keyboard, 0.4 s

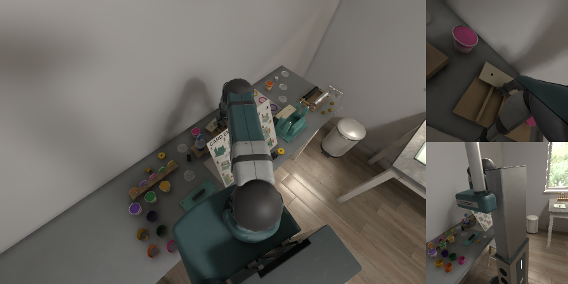R 69 975 702, 31 92 -25, -43 37 82, 96, tips 15 -12 123, 24 101 126, 7 106 125. Base. Head -28 58. Camera 1873, 0 85 53, 100 0 0

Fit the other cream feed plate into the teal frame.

> a8 r22 w14 i5 q4 l1
